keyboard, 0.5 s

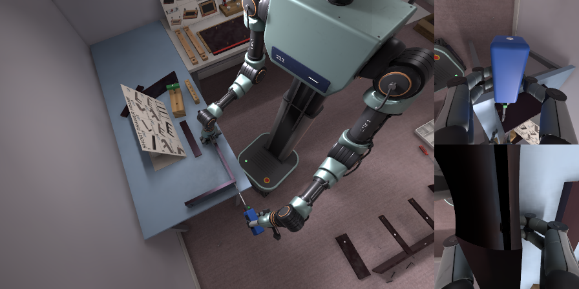R -108 1034 494, 0 100 0, -91 0 -42, 9, tips 0 -15 129, 12 11 130, -12 11 130. L 95 977 55, -48 88 2, -81 -44 -38, 35, tips 0 27 145, 12 -26 146, -12 -26 146. Base. Camera 1043, -7 91 41, 100 7 0

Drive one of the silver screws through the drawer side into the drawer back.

R> d1 x9 L> a1 r1 w3 x15
